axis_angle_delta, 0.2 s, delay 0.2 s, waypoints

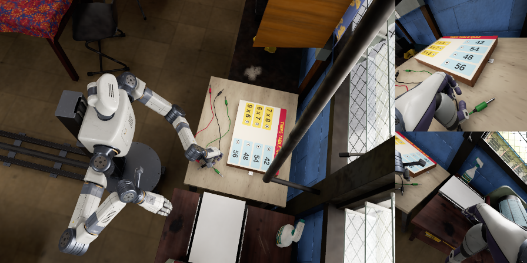R 349 -350 292, 0 0 -100, 100 -10 0, 96, tips 15 -12 123, 21 106 124, 4 106 125, -13 107 122, -28 104 102. L 602 -40 50, 25 -22 -94, -68 -74 -1, 6, tips 18 -32 106, 18 -62 108, 6 -44 74, -10 -40 66, -22 -39 59. Base. Camera 525 -576 1682, -3 40 -92, 99 14 3

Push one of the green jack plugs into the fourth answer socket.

right position: 0.0 0.0 0.0; rotation: -0.17 0.35 0.92 0.9
left position: -0.4 -3.0 -3.2; rotation: -0.23 -0.01 0.97 2.1; gripper: 0.7; thumb: 0.0 0.1 0.0; index: 0.0 0.0 0.0; middle: 0.0 0.0 0.0; ring: 0.0 0.0 -0.1; little: 0.0 0.0 -0.1
base: 0.0 0.0 0.0
